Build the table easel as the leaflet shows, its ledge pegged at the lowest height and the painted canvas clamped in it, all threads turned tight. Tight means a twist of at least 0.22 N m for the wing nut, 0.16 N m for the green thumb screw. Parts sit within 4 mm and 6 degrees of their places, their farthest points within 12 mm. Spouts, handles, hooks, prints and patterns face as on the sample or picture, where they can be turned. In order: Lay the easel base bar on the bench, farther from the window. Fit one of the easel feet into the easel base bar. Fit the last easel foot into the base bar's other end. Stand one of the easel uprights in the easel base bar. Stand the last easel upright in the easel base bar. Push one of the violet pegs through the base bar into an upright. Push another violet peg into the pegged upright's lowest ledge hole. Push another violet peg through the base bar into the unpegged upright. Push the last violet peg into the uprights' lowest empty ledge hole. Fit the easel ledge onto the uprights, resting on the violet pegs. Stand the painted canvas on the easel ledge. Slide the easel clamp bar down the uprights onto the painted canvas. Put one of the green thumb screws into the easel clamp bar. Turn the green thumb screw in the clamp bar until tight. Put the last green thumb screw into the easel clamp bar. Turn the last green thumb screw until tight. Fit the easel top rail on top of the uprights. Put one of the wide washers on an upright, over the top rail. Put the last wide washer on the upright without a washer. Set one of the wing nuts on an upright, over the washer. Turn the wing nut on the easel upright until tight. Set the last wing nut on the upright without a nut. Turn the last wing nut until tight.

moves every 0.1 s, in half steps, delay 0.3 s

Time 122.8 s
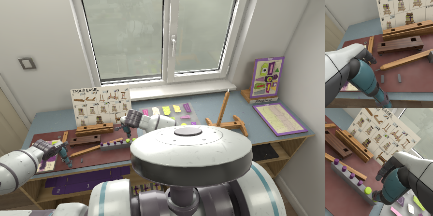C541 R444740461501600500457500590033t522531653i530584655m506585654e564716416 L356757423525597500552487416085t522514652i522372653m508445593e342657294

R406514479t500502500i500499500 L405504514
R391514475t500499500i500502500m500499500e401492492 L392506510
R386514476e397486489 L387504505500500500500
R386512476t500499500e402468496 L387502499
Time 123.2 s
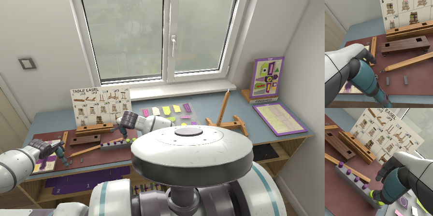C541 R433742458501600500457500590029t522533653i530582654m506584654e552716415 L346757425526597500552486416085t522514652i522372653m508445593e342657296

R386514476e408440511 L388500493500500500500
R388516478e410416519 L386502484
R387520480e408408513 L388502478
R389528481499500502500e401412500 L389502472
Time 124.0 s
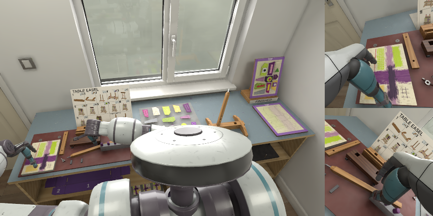C541 R389749450502600500457500591031t521533653i530584654m506584654e516695416 L302758422527596499551485415085t522514652i522372653m508445593e343660302

R486552498 L414494450501500502500
R499530502 L433492457501500504500
L456494470501498504500
L479498486
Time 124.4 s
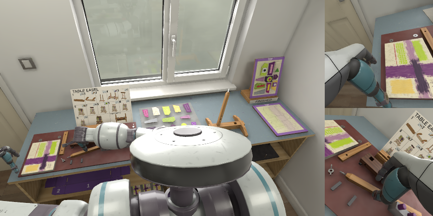C541 R375761447502600500458501591031t521533653i530584654m506584654e500693407 L281758413527596499551485415085t522514652i522372653m508445593e343663306

hold
hold
L502500501
hold
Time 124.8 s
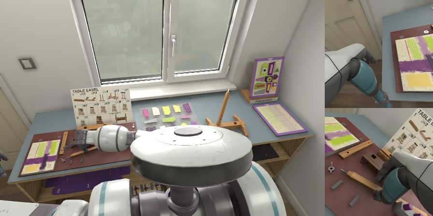C541 R374764447501600500458500591031t521533653i530584654m506584654e499695405 L270757406525597501552487416085t522514652i522372653m508445593e343664307

hold
L500500500
hold
hold
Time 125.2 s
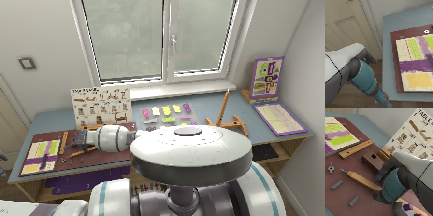C541 R374764447501600500458500591031t521533653i530584654m506584654e499695406 L270757406525597500552487416085t522514652i522372653m508445593e343664306

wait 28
R500512500
R499522502
R500528500
R500524500
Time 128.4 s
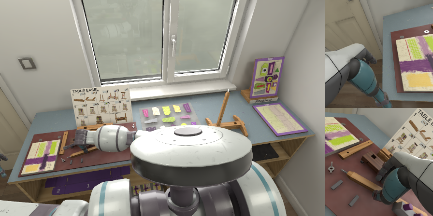C541 R374764447501600500458500591031t521533653i530584654m506584654e499695406 L270757406525597500552487416085t522514652i522372653m508445593e343664306

R500524500
R500520500
R500514500
hold
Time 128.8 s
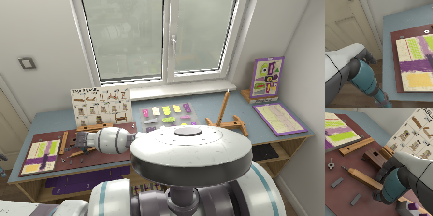C541 R374770447501600500458500591030t521533653i530584654m506583654e499697404 L270757406525597500552487416085t522514652i522372653m508445593e343664306

hold
Rt500501500m500499500
Rt500504500i500496500m500496500
hold
Rt500504500m500496500
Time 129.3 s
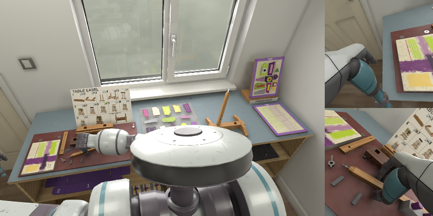C541 R374772447501600500458500591030t521533653i530584654m506583654e498698403 L270757406525597500552487416085t522514652i522372653m508445593e343664306

Rt500504500i500496500m500501500
Ri500496500m500501500
Rt500504500i500496500
Rt500504500i500501500
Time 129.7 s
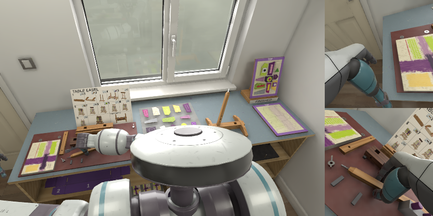C541 R374772447501600500458500591022t522537653i530579654m506580654e498698403 L270757406525597500552487416085t522514652i522372653m508445593e343664306

Rt500499500i501500500
Rt501511497i500492498m500496499
Rt502523491i500483494m500492497
Rt504533487i499478492m500489496
hold
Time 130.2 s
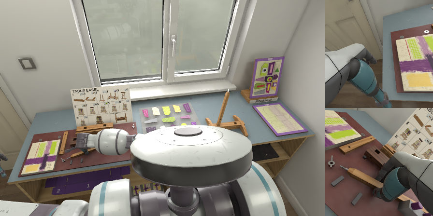C541 R374772447501600500458500591020t522539653i530578655m506581654e498698403 L270757406525597500552487416085t522514652i522372653m508445593e343664306

Ri499478492
hold
hold
hold
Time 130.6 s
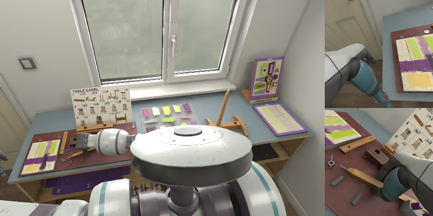C541 R374772447501600500458500591014t521542652i530576654m506578654e498698403 L270757406525597500552487416085t522514652i522372653m508445593e343664306

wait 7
R500480500
R500458500e506478516
R500438500e506468522
R500432500
R500438500
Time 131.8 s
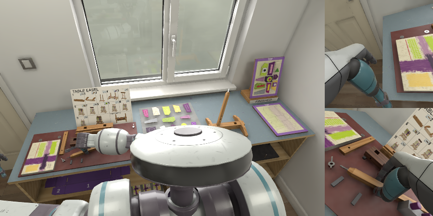C541 R374770447501600500458500591014t521542652i530576654m506578654e499698403 L270757406525597500552487416085t522514652i522372653m508445593e343664306

R500450500
R501472498
hold
hold
